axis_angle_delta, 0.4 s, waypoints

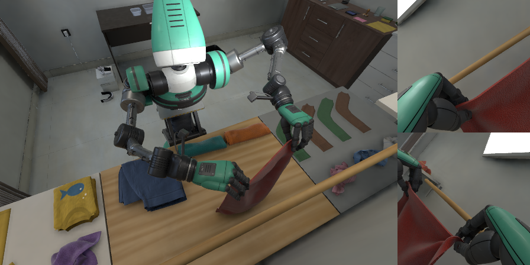R 691 -14 1254, 37 59 -72, 38 61 69, 1, tips 18 39 124, 23 57 127, 5 53 126, -12 47 121, -28 49 110. L 638 210 1239, 64 -9 -76, -77 -1 -64, 0, tips 15 -40 125, 21 -51 126, 3 -48 126, -12 -47 122, -28 -49 109. Base. Camera 834 -192 1738, -57 22 -80, 35 94 1

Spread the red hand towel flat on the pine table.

right position: -3.9 -0.1 -2.4; rotation: -0.78 0.62 0.07 2.8; gripper: 0.0; thumb: 0.2 3.3 -1.8; index: -0.4 -2.6 -1.2; middle: 0.0 -1.2 -0.6; ring: 0.0 0.0 0.0; little: 0.0 0.0 0.0
left position: -3.5 0.1 -2.3; rotation: 0.00 1.00 0.01 5.9; thumb: 0.5 -3.7 -1.9; index: -0.2 2.1 -1.0; middle: 0.2 1.1 -0.6; ring: 0.0 0.0 0.0
base: 0.0 0.0 0.0
